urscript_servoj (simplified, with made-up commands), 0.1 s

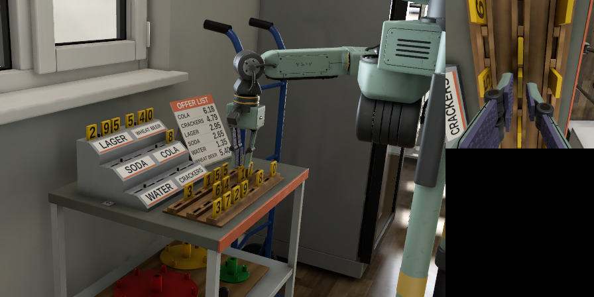R joints 76 99 -89 122 -81 86 -55, 622 -106 71, 0 0 -100, -99 -17 0, 16. Torso joints 619. Base. Camera -98 968 485, 57 -77 -28, -80 -60 5
servoj([1.3337, 1.7352, -1.5537, 2.1253, -1.4210, 1.4963, -0.9544])
rq_move(221)
set_torso([0.619])
set_base([0.000, 0.000, 0.0000])

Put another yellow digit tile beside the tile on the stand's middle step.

servoj([1.3328, 1.7177, -1.5868, 2.1332, -1.4537, 1.4764, -0.9482])
